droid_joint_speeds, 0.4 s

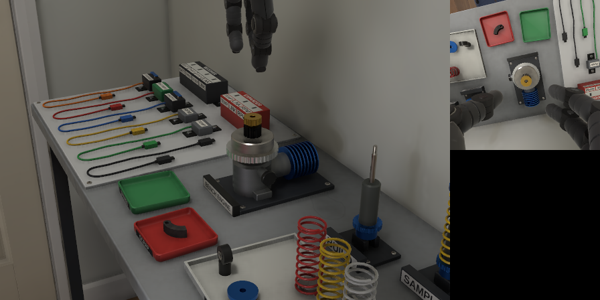R joints 138 -5 -102 94 -70 46 98, 570 278 246, 1 0 -100, -7 100 0, 63, tips 0 -44 177, 15 43 178, -15 42 178. Torso joints 454. Camera 421 -615 529, 11 89 -45, 99 -12 -1

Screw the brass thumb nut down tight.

done
